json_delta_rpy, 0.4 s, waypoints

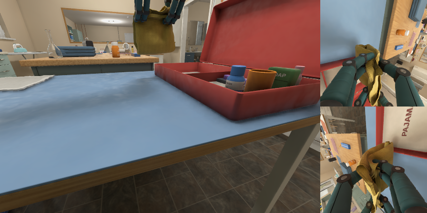R 770 -29 236, 62 31 -72, -67 -26 -69, 1, tips 0 -14 146, 12 4 147, -12 5 148. L 722 73 237, 66 22 -71, 66 29 70, 2, tips 0 13 146, 12 -6 148, -12 -6 148. Base. Head 0 24. Camera 187 0 129, 91 0 -41, 0 -100 0

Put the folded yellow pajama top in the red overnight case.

{"right": {"position": {"x": -1.3, "y": 0.6, "z": 1.1}, "rotation": {"roll": 0.0, "pitch": -0.1, "yaw": -0.1}, "grip": 0.00, "thumb": {"thumb_x": 0.0, "thumb_y": 26.8, "thumb_z": -14.2}, "index": {"index_x": 0.0, "index_y": -19.2, "index_z": -10.8}, "middle": {"middle_x": 0.0, "middle_y": -21.6, "middle_z": -11.6}}, "left": {"position": {"x": -1.8, "y": 1.0, "z": 0.8}, "grip": 0.00, "thumb": {"thumb_x": 0.0, "thumb_y": -25.3, "thumb_z": -13.4}, "index": {"index_x": 0.0, "index_y": 21.3, "index_z": -11.1}, "middle": {"middle_x": 0.0, "middle_y": 20.9, "middle_z": -11.0}}, "base": {"forward": 62.5, "left": -45.7, "turn_left": -5.1}, "head": {"pan": -0.1, "tilt": -0.1}}
